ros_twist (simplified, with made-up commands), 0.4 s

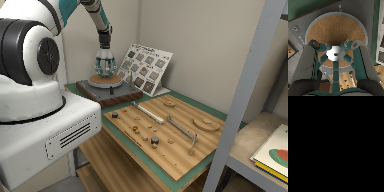R 667 335 123, 0 0 -100, -4 -100 0, 47, tips 0 -31 146, 31 -11 146, 19 25 146, -19 26 146, -31 -10 146. Base. Camera -91 -349 436, 81 43 -41, 50 -86 8

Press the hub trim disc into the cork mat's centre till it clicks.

twist: {linear: {x: 0.000, y: -0.001, z: -0.007}, angular: {x: -0.01, y: 0.01, z: -0.02}}
gripper: {position: 0.032}
thumb: {thumb_x: 0.000, thumb_y: 0.000, thumb_z: 0.000}
index: {index_x: 0.000, index_y: 0.000, index_z: 0.000}
middle: {middle_x: 0.000, middle_y: 0.000, middle_z: 0.000}
ring: {ring_x: 0.000, ring_y: 0.000, ring_z: 0.000}
little: {little_x: 0.000, little_y: 0.000, little_z: 0.000}
cmd_vel: {linear: {x: 0.000, y: 0.000}, angular: {z: 0.000}}
